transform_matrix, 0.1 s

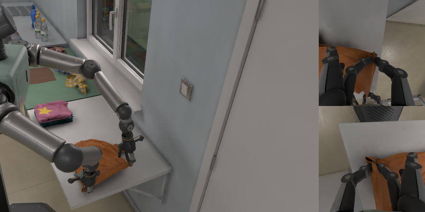R 406 -135 794, -10 24 -97, -39 88 26, 0, tips 0 -4 143, 23 87 141, 0 8 150, -23 78 145. L 628 -27 868, 13 -9 -99, 39 -91 14, 0, tips 0 14 143, 23 -87 141, 0 -3 146, -23 -78 145. Base. Camera 467 -1229 2049, 19 81 -55, 98 -14 12
right matrix: -0.914 -0.392 -0.103 0.406 -0.405 0.883 0.236 -0.135 -0.001 0.257 -0.966 0.794; gripper: 0.000; thumb: 0.000 -0.004 0.143; index: 0.023 0.087 0.141; middle: 0.000 0.008 0.150; ring: -0.023 0.078 0.145
left matrix: 0.911 0.393 0.126 0.628 0.405 -0.909 -0.095 -0.027 0.077 0.137 -0.988 0.868; gripper: 0.000; thumb: 0.000 0.014 0.143; index: 0.023 -0.087 0.141; middle: 0.000 -0.003 0.146; ring: -0.023 -0.078 0.145
base: 0.000 0.000 0.000

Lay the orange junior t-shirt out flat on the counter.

right matrix: -0.914 -0.392 -0.103 0.406 -0.405 0.883 0.236 -0.135 -0.001 0.258 -0.966 0.794; thumb: 0.000 0.016 0.131; index: 0.023 0.089 0.140; middle: 0.000 -0.036 0.117
left matrix: 0.914 0.385 0.126 0.628 0.398 -0.912 -0.103 -0.028 0.075 0.144 -0.987 0.871; thumb: 0.000 -0.009 0.132; index: 0.023 -0.089 0.140; middle: 0.000 0.032 0.120; ring: -0.023 -0.077 0.146
